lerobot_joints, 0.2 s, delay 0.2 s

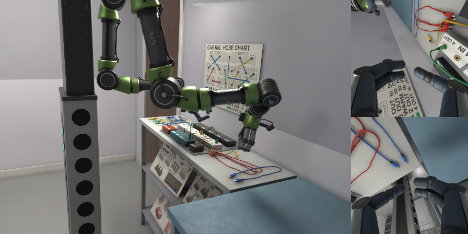R joints 29 6 93 35 -111 103, 414 -361 980, -31 1 -95, -44 -89 13, 16, tips 0 -17 130, 12 16 130, -12 16 131. L joints -13 -11 103 17 -61 -59, 501 -1 1022, 50 -81 -30, 9 39 -92, 16, tips 0 17 129, 12 -16 131, -12 -16 131. Torso joints 814. Base. Camera -215 -1118 1334, 41 88 -24, 91 -42 3
{"right_j1.pos": 29.1, "right_j2.pos": 6.2, "right_j3.pos": 92.5, "right_j4.pos": 34.7, "right_j5.pos": -111.2, "right_j6.pos": 103.1, "right_grip.pos": 13, "right_thumb_x.pos": 0.0, "right_thumb_y.pos": -17.4, "right_thumb_z.pos": 129.5, "right_index_x.pos": 11.5, "right_index_y.pos": 16.0, "right_index_z.pos": 130.5, "right_middle_x.pos": -11.5, "right_middle_y.pos": 15.9, "right_middle_z.pos": 130.5, "left_j1.pos": -12.7, "left_j2.pos": -11.0, "left_j3.pos": 102.9, "left_j4.pos": 17.5, "left_j5.pos": -61.1, "left_j6.pos": -59.3, "left_grip.pos": 12, "left_thumb_x.pos": 0.0, "left_thumb_y.pos": 16.8, "left_thumb_z.pos": 129.4, "left_index_x.pos": 11.5, "left_index_y.pos": -15.9, "left_index_z.pos": 130.7, "left_middle_x.pos": -11.5, "left_middle_y.pos": -15.9, "left_middle_z.pos": 130.7, "t1.pos": 814.3, "forward.pos": 0.0, "left.pos": 0.0, "turn_left.pos": 0.0}

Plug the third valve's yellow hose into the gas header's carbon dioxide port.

{"right_j1.pos": 29.1, "right_j2.pos": 6.2, "right_j3.pos": 92.5, "right_j4.pos": 34.7, "right_j5.pos": -111.2, "right_j6.pos": 103.0, "right_grip.pos": 13, "right_thumb_x.pos": 0.0, "right_thumb_y.pos": -17.1, "right_thumb_z.pos": 129.6, "right_index_x.pos": 11.5, "right_index_y.pos": 16.1, "right_index_z.pos": 130.6, "right_middle_x.pos": -11.5, "right_middle_y.pos": 16.0, "right_middle_z.pos": 130.5, "left_j1.pos": -16.7, "left_j2.pos": -0.8, "left_j3.pos": 92.5, "left_j4.pos": 16.0, "left_j5.pos": -58.3, "left_j6.pos": -84.1, "left_grip.pos": 13, "left_thumb_x.pos": 0.0, "left_thumb_y.pos": 17.0, "left_thumb_z.pos": 129.5, "left_index_x.pos": 11.5, "left_index_y.pos": -16.1, "left_index_z.pos": 130.5, "left_middle_x.pos": -11.5, "left_middle_y.pos": -16.1, "left_middle_z.pos": 130.5, "t1.pos": 814.3, "forward.pos": 0.0, "left.pos": 0.0, "turn_left.pos": 0.0}
